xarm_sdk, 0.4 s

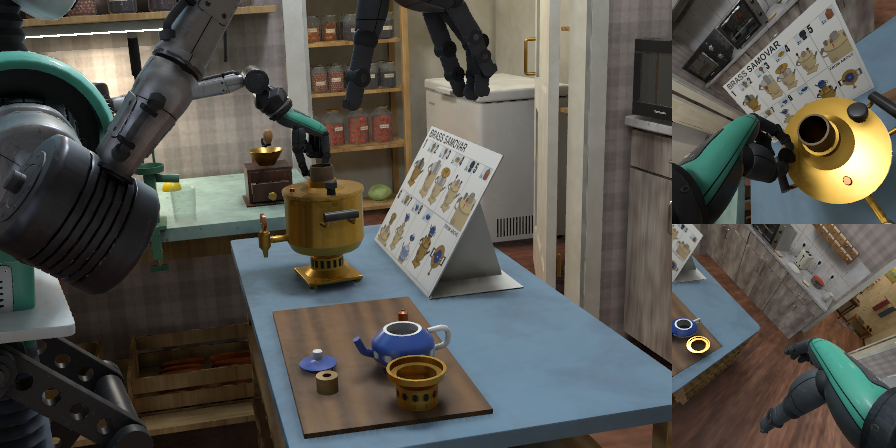R 366 -470 468, 1 0 -100, 100 1 1, 96, tips 15 -12 123, 21 106 124, 4 106 125, -13 107 122, -28 104 102. L 620 407 219, 0 0 -100, -99 12 0, 2, tips 4 -36 124, 26 -60 126, 7 -44 69, -10 -41 62, -22 -40 56. Base. Camera -4 -1128 546, 39 88 -26, 91 -41 -5
right.set_servo_cartesian([365.7, -470.3, 467.5, 179.6, -0.1, 90.5])
right.set_gripper_position(850)
right.move_thumb(14.9, -12.0, 123.1)
right.move_index(21.1, 105.6, 124.2)
right.move_middle(3.9, 106.3, 125.3)
right.move_ring(-12.5, 106.7, 121.6)
right.move_little(-28.2, 104.3, 102.2)
left.set_servo_cartesian([619.9, 407.4, 219.4, 179.8, 0.3, -96.7])
left.set_gripper_position(15)
left.move_thumb(3.8, -35.5, 124.3)
left.move_index(25.7, -60.1, 125.6)
left.move_middle(7.0, -44.3, 69.1)
left.move_ring(-9.6, -40.6, 61.9)
left.move_little(-21.6, -40.5, 56.3)
base.move(0.0, 0.0, 0.0)

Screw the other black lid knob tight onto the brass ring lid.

right.set_servo_cartesian([366.0, -470.1, 467.5, 179.7, -0.1, 90.5])
left.set_servo_cartesian([620.4, 407.6, 218.5, 179.7, 0.2, -96.7])
left.set_gripper_position(42)
left.move_thumb(-2.0, -32.7, 124.1)
left.move_index(30.9, -61.6, 125.5)
left.move_middle(7.0, -44.4, 68.5)
left.move_little(-21.4, -40.5, 56.4)
base.move(0.0, 0.1, 0.0)
